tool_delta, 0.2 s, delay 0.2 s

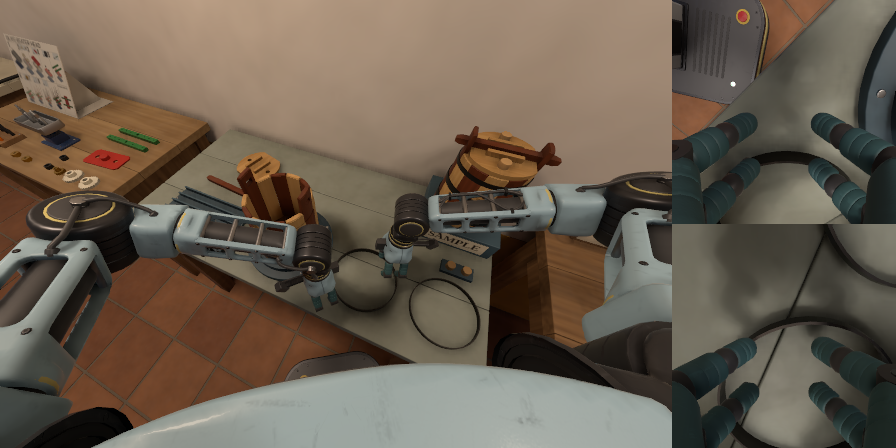R 148 574 265, 0 100 0, -2 0 -100, 36, tips 18 -26 131, 19 26 131, -19 26 131, -19 -27 131. L -41 570 188, 0 100 -1, -38 0 93, 36, tips 19 26 131, 19 -26 131, -19 -25 131, -19 26 131. Base. Head -9 55. Camera 632, 0 82 57, 100 0 0

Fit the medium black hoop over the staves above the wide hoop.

R549479497500500455501t500500500i500500500m500500500r500500500 L488501501500499500499i500500500m500500500r500500500 B500500500
